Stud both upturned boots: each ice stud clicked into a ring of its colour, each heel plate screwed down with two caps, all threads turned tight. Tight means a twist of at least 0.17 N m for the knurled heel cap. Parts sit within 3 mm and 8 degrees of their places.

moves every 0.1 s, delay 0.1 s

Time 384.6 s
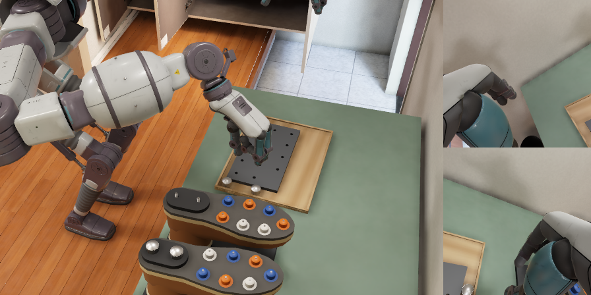C543 R517725477499600500582501442019t521531653i523585654m508555593e386684457 L548679576499600500404499528119t522514652i530370654m506370654e521659694

R511550514501482499500
R510546513500484499500
R508539511500487499500
R506526507501491499500
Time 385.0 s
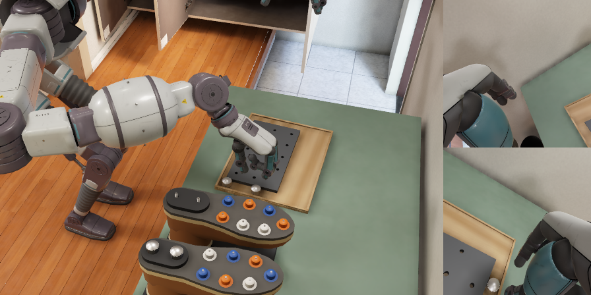C543 R522744483499600499593500463019t521531653i523585654m508555593e387689457 L548679576499600500404499528119t522514652i530370654m506370654e521659694

R503514503501495499500
hold
R500501500
hold
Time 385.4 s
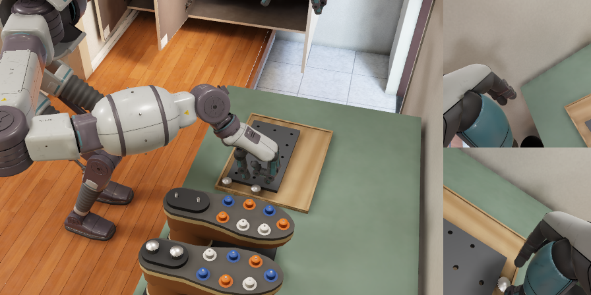C543 R522748484500600500594500467019t521531653i523585654m508555593e387690457 L548679576499600500404499528119t522514652i530370654m506370654e521659694

hold
R500505499
R500510499
R500515500
R500518500
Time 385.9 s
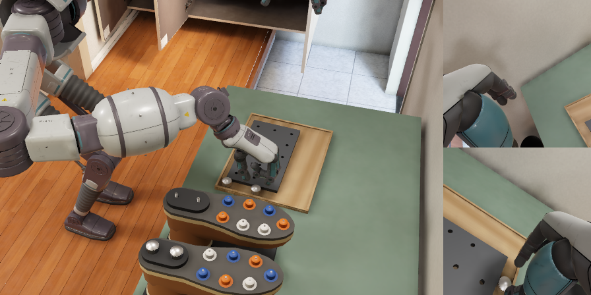C543 R523751484500600500594500467019t521531653i523585654m508555593e387692457 L548679576499600500404499528119t522514652i530370654m506370654e521659694

R500517500e500501500
R500513500t501502500
R500509500t501505500i500497500
R500508500
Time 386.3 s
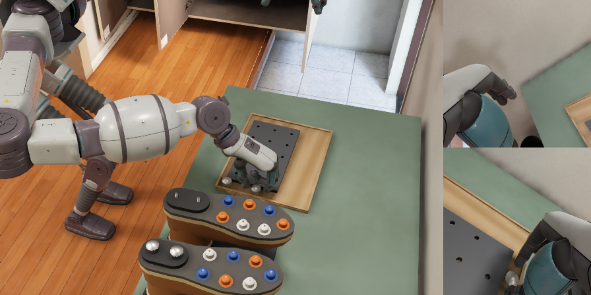C543 R523757484500600500594500467018t521532653i523585654m508555593e388692457 L548679576499600500404499528119t522514652i530370654m506370654e521659694

R500505500t500505500
Rt500504500i500497500
Rt500504500i500497501
Rt500505500
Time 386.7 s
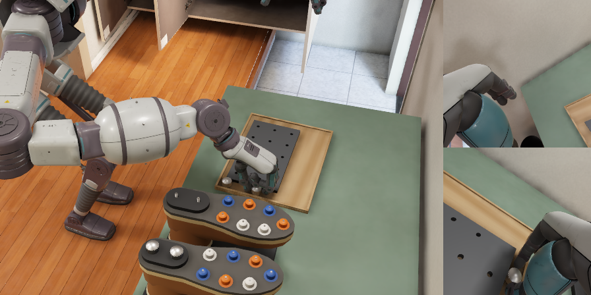C543 R522758484500600500594500467012t521536653i523582654m508555593e388693457 L548679576499600500404499528119t522514652i530370654m506370654e521659694

Rt500505500i500496500
Rt500501499i500498499
Rt500506498i501493498m500500499
Rt501511497i502488497m500499496
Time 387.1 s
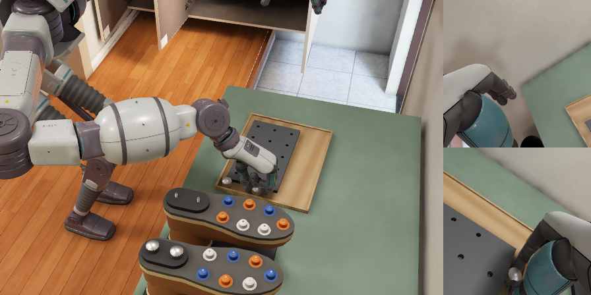C543 R522758484500600500594500467009t521537653i523579655m508555593e388693457 L548679576499600500404499528119t522514652i530370654m506370654e521659694

Rt501515496i502486496
Rt501515496m500500496
R501501500m500500496
R501496500m500500496
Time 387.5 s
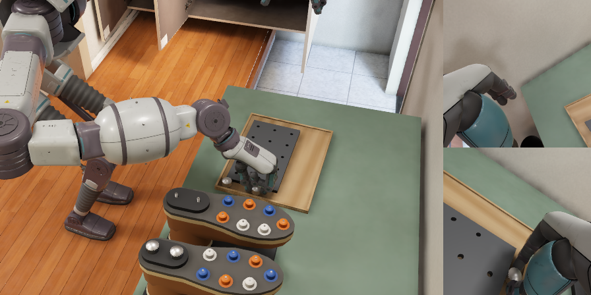C543 R522758484500600500594500467008t521538653i523578654m508555588e388693457 L548679576499600500404499528119t522514652i530370654m506370654e521659694

R500490500m500500496
R499478499t502512497i502489497m500500496
R497467496t501508498i501494498m500500496
R493457492t501507499i501495499m500500496
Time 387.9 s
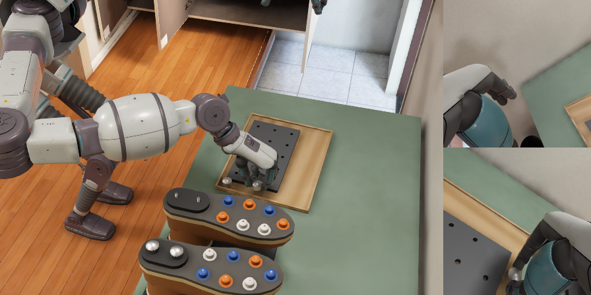C543 R522750483500600500594500467008t521538653i524578655m509555582e387691457 L548679576499600500404499528119t522514652i530370654m506370654e521659694

R491451488500501500500m500501497e489487499
R489449486t501506499e490486500
R489449486500501501500t501507498i501492498e492488500
R489450486500501501500e491490499
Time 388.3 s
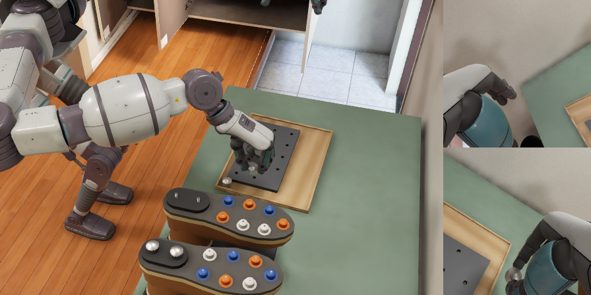C543 R518729478500600500594500466008t521539653i524579655m509555580e382686457 L548678576499600500404499528119t522514652i530370654m506370654e521658694

R487452483500501500500t501508498i501491498m500500499e491492500
R483456477500502500500t501507498i501493498e486494500
R478462471t501508498i501491498e482495500
R473473466t501506498i501494498
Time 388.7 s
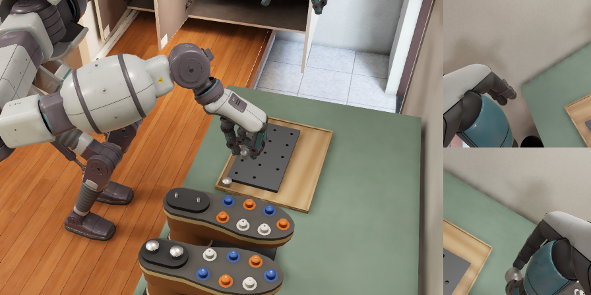C543 R511710469501600500593500464008t522539653i523579655m509555579e376683457 L548679576499600500404499528119t522514652i530370654m506370654e521659694

R469483461500501501500
R468491458m500500501
R469495458500502500500t501506499
R471497461
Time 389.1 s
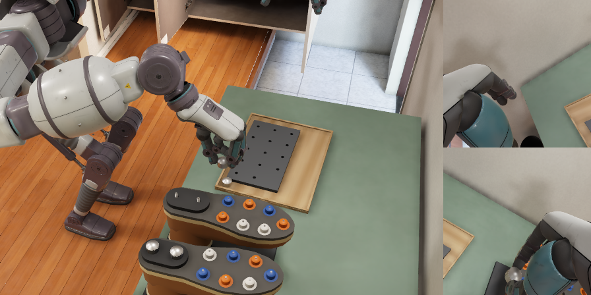C543 R497705452500600501593500462008t522539653i524579654m509555579e363685457 L548679576499600500404499528119t522514652i530370654m506370654e521659694

R474498467
R481498476t501508498i501492498
R488499485t501507499i501493499
R495500493t501506499i501494499
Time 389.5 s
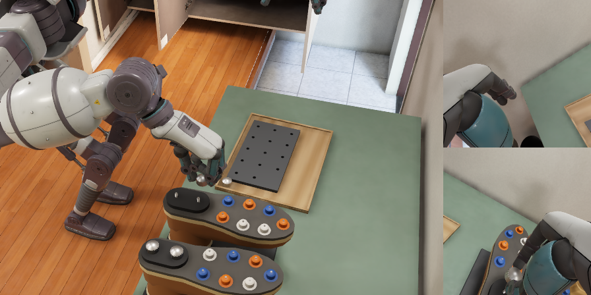C543 R488704441501600501592500462008t522539653i524579655m509555579e356686458 L548679576499600500404499528119t522514652i530370654m506370654e521659694

hold
hold
Rt500506498
R500501500
R500505500
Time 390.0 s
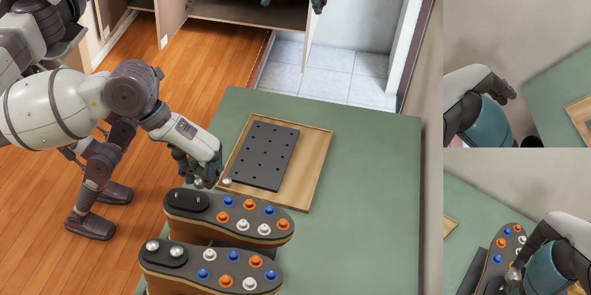C543 R488704441500600500592500462008t522539653i524579655m509555580e356686459 L548679576499600500404499528119t522514652i530370654m506370654e521659694

R499510499
R498516499
R497520498
R498517499
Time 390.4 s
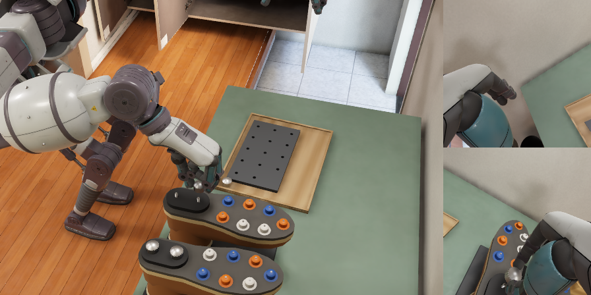C543 R488709440500600500592500462008t522539653i524579655m509555580e353687459 L548679576499600500404499528119t522514652i530370654m506370654e521659694

R499511500
R500507500
R500506500
hold
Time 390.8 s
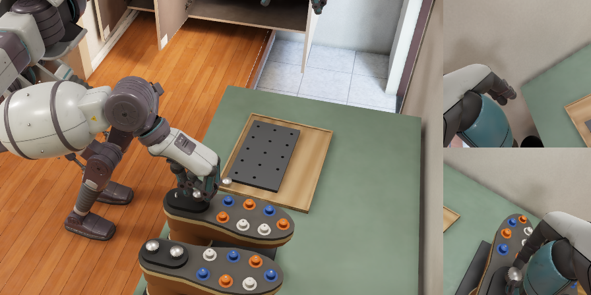C543 R487714440500600500592500462008t522539653i524579655m509555580e352688459 L548679576499600500404499528119t522514652i530370654m506370654e521659694

R500501500
hold
hold
hold
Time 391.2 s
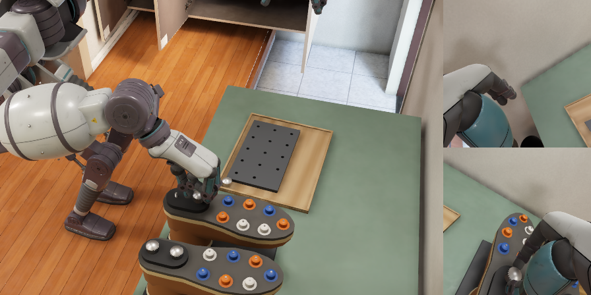C543 R487715440500600500592500462008t522539653i524579655m509555580e352688459 L548679576499600500404499528119t522514652i530370654m506370654e521659694

hold
R500499500
hold
hold
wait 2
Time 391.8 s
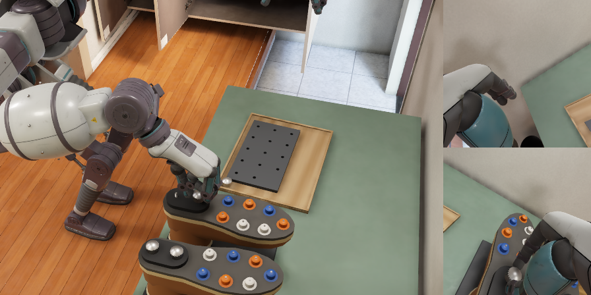C543 R487714440500600500592500462008t522539653i524579655m509555580e352688459 L548679576499600500404499528119t522514652i530370654m506370654e521659694

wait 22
Rt501506499i500493498
hold
Re500500500
Re500500500
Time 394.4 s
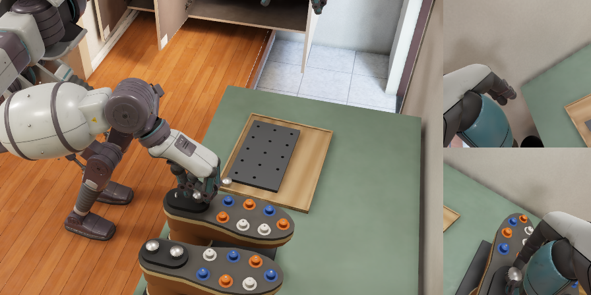C543 R487714440500600500592500462009t522538653i523579655m509555580e352688459 L548679576499600500404499528119t522514652i530370654m506370654e521659694

Re500500500
Re500500500
Re500500500
Re500500500
Re500500500
Re500500500
Re500500500
Re500500500
R499501500500501500500e500500500
Re500500500
R500500500e500500500
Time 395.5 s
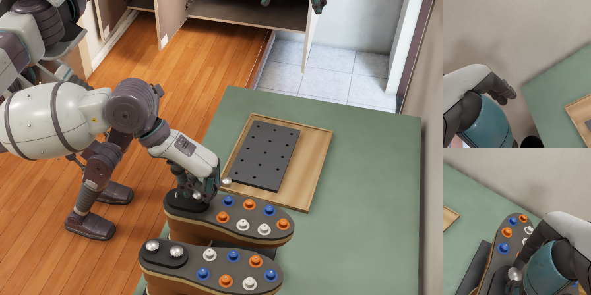C543 R487715440500600500592500461009t522538653i523579655m509555580e352688459 L548679576499600500404499528119t522514652i530370654m506370654e521659694

Re501500500
Re500500500
R500501500e500500500
R500502500e500500500
R500503500e500500500
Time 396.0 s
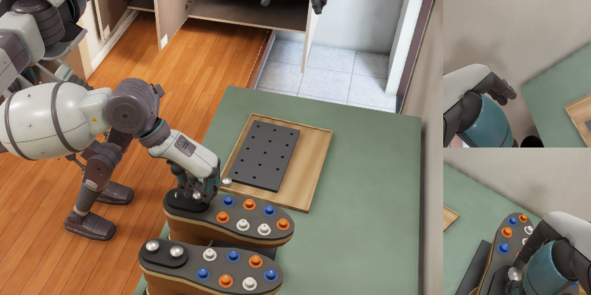C543 R487715440500600500592500461009t522538653i523579655m509555580e352688459 L548679576499600500404499528119t522514652i530370654m506370654e521659694

R500504500e500500500
R500503500500508500500e501500499
R499501500500521500500e504500499
R499501501500532500500t501507498
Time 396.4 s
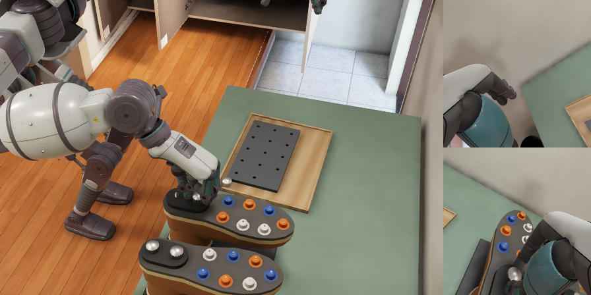C543 R487716440500600501586500449008t522538653i523579655m509555580e352688459 L548679576499600500404499528119t522514652i530370654m506370654e521659694

R500501501500538500500
R500501501500541500500t501509498i501492498
R500501501500543501500t502510498i502490498m500500499
R501501501500545501500t502512497i502489497
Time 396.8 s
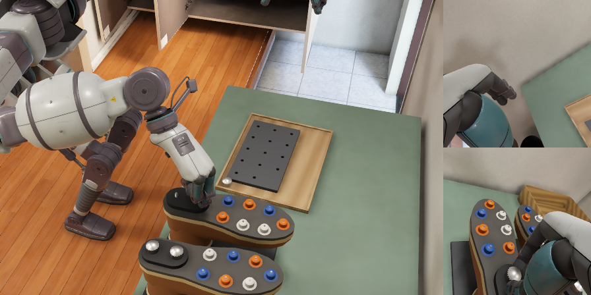C543 R486716441501600501544500410008t521539653i523578654m509555579e361687458 L548678576499600500404499528119t522514652i530370654m506370654e521659694

R501501501500548501500t502513497i502488497
R501501502500549502500t503514496i502488496
R502501502500550502500e552479501
R502501501500550502500e543435509
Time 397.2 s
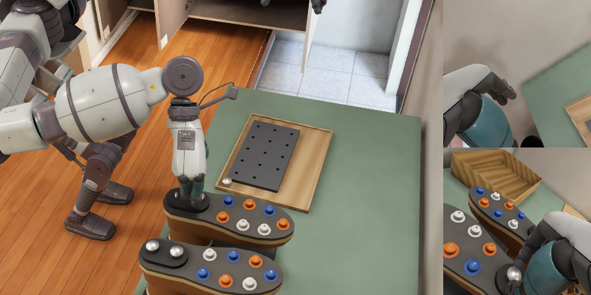C543 R487716441502600501479502402007t520539653i524578654m509555579e380685457 L548679576499600500404499528119t522514652i530370654m506370654e521659694

R501500501500555502500e544406517
R499499499500566502500t504512497i502486497e550396524
R498499497499572502500
R494500495499572503500
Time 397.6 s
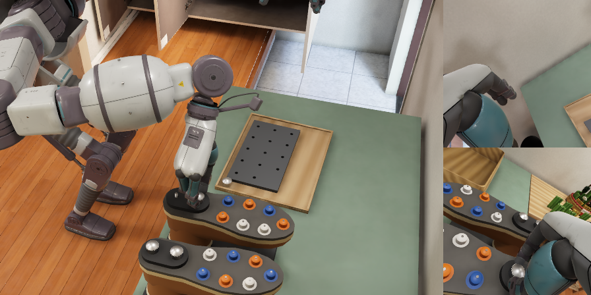C543 R489716443502600502442503418003t521547651i524586656m509555579e391668459 L547678576500600500404500528119t522514652i530370654m506370654e521659694

R491501494498559503500
Ri500479495
Ri500484495
Rt500512496i501486496
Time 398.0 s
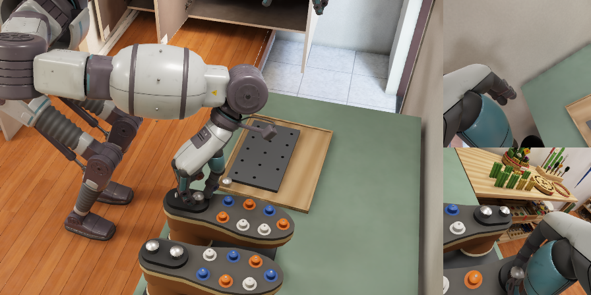C543 R488716441500600498410499457006t523541653i524579655m509555579e401650466 L549679576499600500404499528119t522514652i530370654m506370654e521659694

Rt499512496
R499500502501500500500
Ri501490497
Rt499510497i501492498
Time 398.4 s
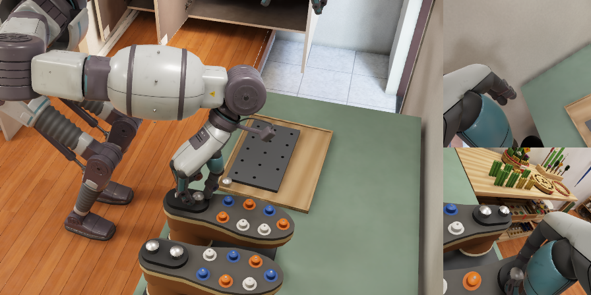C543 R488716441500600499410500457007t523540653i524578655m509555579e401650466 L548679576499600500404499528119t522514652i530370654m506370654e521659694

Rt499503499i500497499
R498499502t500499500i500501500
R497499501
R497499499501497500500i500501500
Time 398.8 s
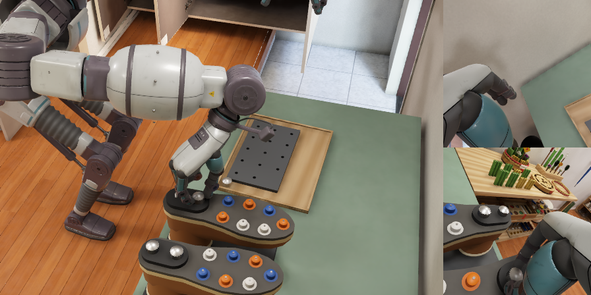C543 R487716441500600499410500457010t524536653i524579655m509555579e401650466 L548679576499600500404499528119t522514652i530370654m506370654e521659694

R498499498500486500500t499500500i500501500
R499499499500472500500t499499499i499503500
R499498499500459500500t499499499
R499498499500450500500
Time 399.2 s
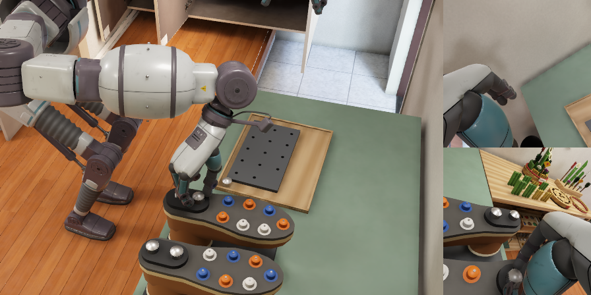C543 R487716441500600500430500428014t523534653i523581655m509555579e392655463 L548679576499600500404499528119t522514652i530370654m506370654e521659694

R499498499500446499500i500501500
R500499499500446499500
R500499499499446499500
R501499499499446499500
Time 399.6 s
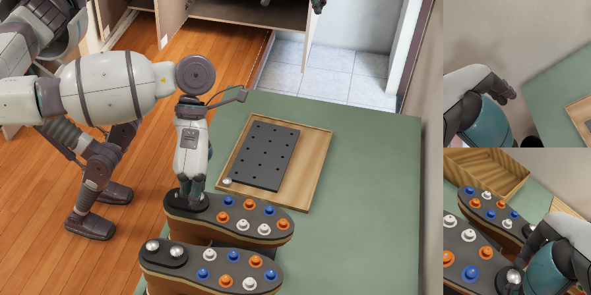C543 R487715440499600501501501400014t523534653i523582655m509555579e372671458 L548679576499600500404499528119t522514652i530370654m506370654e521659694

R500499499500449499500
R500499499500453499500m500500502
R501500500500456498500t499499501i500501500m500499506
R501500500500458498500m500498509
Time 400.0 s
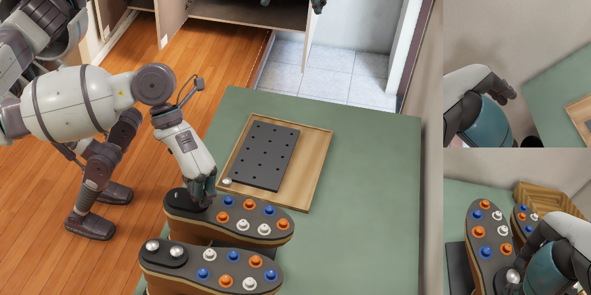C543 R487715440499600500564501423015t523534653i523582655m509555581e357684458 L548679576499600500404499528119t522514652i530370654m506370654e521659694

R501500500500460499500i500501500m500499509
R501500500500464499500t499499500e490509502
R501500500501468499500m500502504e494504501
R501499500501470499500m500500503e499501500
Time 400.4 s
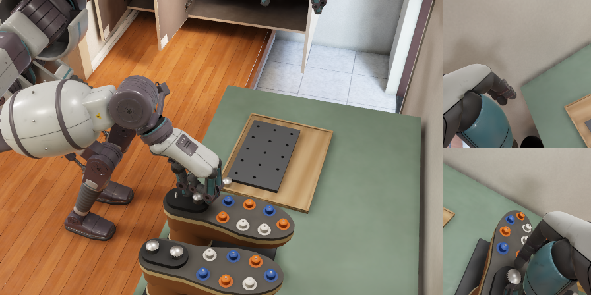C543 R488715441499600500594501466016t522532653i523583655m509554590e353688459 L548679576499600500404499528119t522514652i530370654m506370654e521659694

R501499500501472499500m500500503e503499499
R500500499500473499500e505497499
R500500499500474500500e508495498
R500500500500474500500
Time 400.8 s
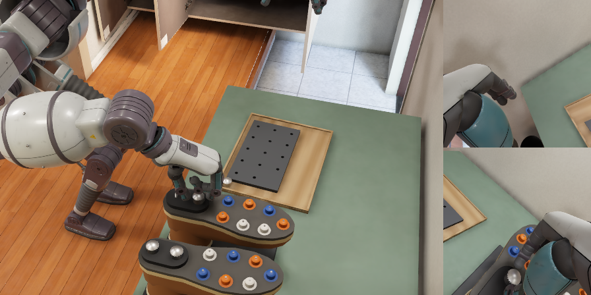C543 R488715440500600500600500506016t522532653i523583655m509554592e355687459 L548678576499600500404499528119t522514652i530370654m506370654e521659694

R500500500501474500500
R501499500501472500500
R501500500500469500500
R501501501500468501500
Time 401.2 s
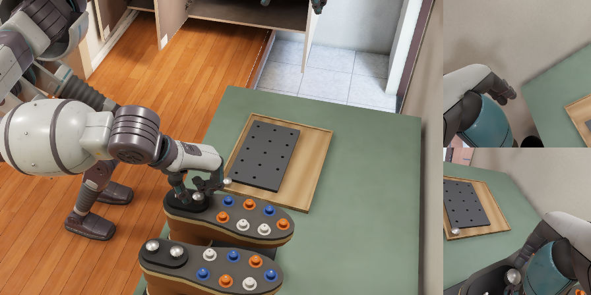C543 R488715441500600500589500546016t522532653i523583655m509554592e362682458 L548678576499600500404499528119t522514652i530370654m506370654e521659694

R500501501500466501500
R500501501500463500500
R500502501500460501500
R500502501499455501500
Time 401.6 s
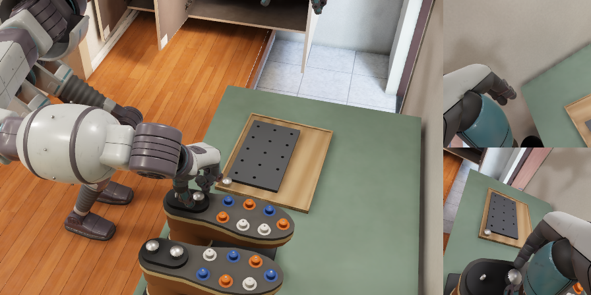C543 R488715441501600501553499585016t522532653i523583655m509554592e376676457 L548679576499600500404499528119t522514652i530370654m506370654e521659694

R501502501499451501500t500502500i500499500
R501502501499455502500t500505500i500496500
R500502501499463502500t500505500
R499501501499478502500t500505500i500495500
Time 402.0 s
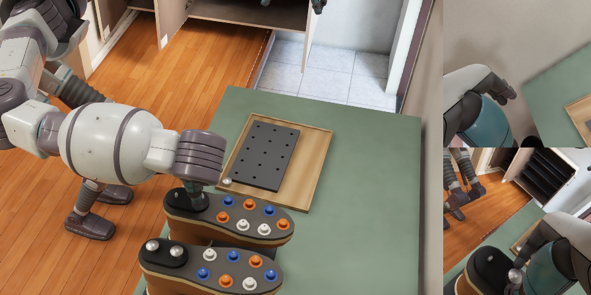C543 R488716441501600501493499600012t522535653i523581655m509554592e395673459 L548679576499600500404499528119t522514652i530370654m506370654e521659694

R499501500t499500500i500495500
hold
Rt500502499i500499500
Rt501509498i501495498m500500499
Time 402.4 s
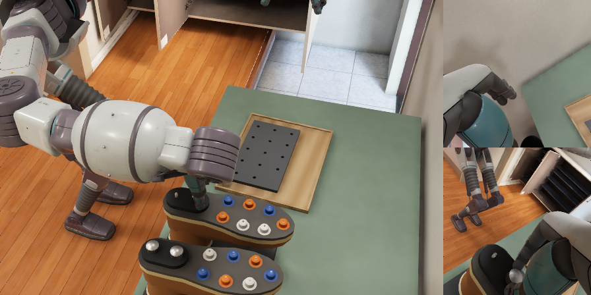C543 R488716441500600500486500599011t521534654i523577655m509554592e397673460 L548678576499600500404499528119t522514652i530370654m506370654e521659694

Rt502515496i502489496m500500496
Rt502519495i503485495
Rm500500496
Rm500500496
